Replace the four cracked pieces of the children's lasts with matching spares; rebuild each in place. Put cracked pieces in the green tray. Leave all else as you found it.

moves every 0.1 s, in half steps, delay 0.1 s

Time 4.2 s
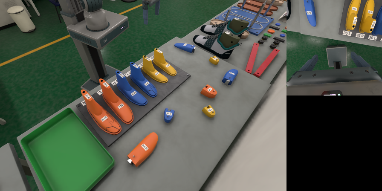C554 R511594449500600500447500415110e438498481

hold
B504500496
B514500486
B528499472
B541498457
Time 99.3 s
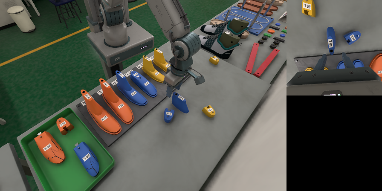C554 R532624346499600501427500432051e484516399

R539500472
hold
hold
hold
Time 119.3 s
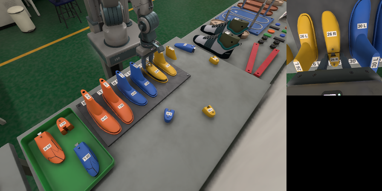C554 R504631396499600501427500431038e469499427

R501496498
hold
hold
hold
R499504502501500503500
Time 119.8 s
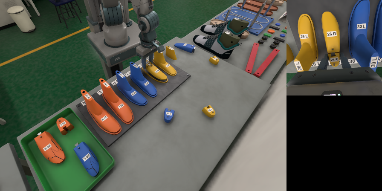C554 R504630396499600501427500431038e469498428

R499510502
R502512501503500503500
R500512500503500503500
R500512500503500503500
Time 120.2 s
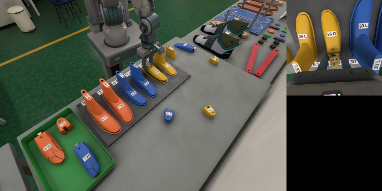C554 R504632396497600502427500431038e470499426

R500512500
R500506500502500501500
R501502498
hold
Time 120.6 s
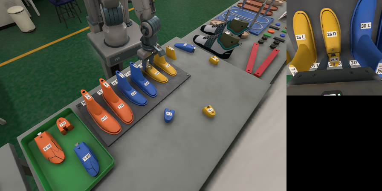C554 R504634396496600504427500432038e471501423

R500500500
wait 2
R499498502
hold
R497496501
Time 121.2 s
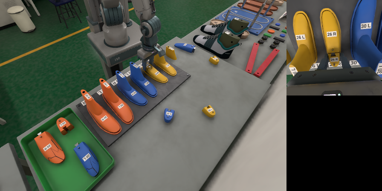C554 R505634396496600504427500432038e471501423

R498496499
R500496500498500499500
hold
R500496500
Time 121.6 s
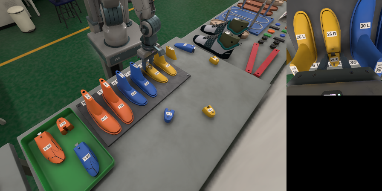C554 R504633396496600503427500432038e471500423

hold
R500496500
hold
R500496500499500497500
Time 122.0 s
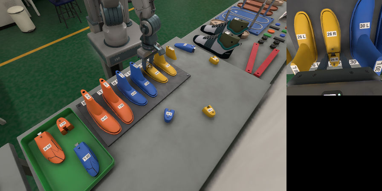C554 R504633396496600503427500431038e471500424

hold
R500496500
hold
R501496498
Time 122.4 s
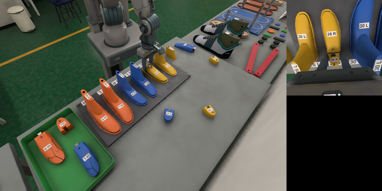C554 R504632396497600503427500431038e470500425

R500496500498500499500
R500496500
hold
R500496500
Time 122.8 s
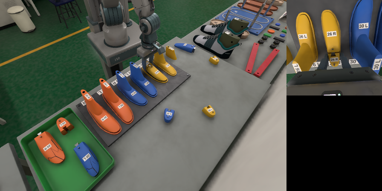C554 R504632396498600502427500431038e470499426

hold
R500496500
R500496500498500499500
hold
